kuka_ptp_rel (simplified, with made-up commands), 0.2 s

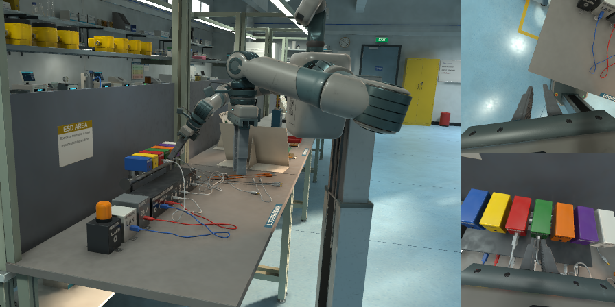R joints 72 52 -94 126 37 -85 96, 590 -281 1003, 53 -16 -83, -29 -96 0, 13. L joints 128 99 -116 134 -86 102 -132, 332 498 1149, 0 0 -100, 20 -98 0, 27. Torso joints 852. Base. Camera 392 1532 1405, -3 -98 -21, -100 3 4

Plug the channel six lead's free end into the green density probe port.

R: PTP_REL {A1 0.41, A2 -0.20, A3 -1.12, A4 1.08, A5 -0.37, A6 -0.87, A7 1.55}
R: GRIP(26.7)
L: PTP_REL {A1 -0.01, A2 0.13, A3 0.00, A4 0.06, A5 -0.07, A6 0.00, A7 -0.05}
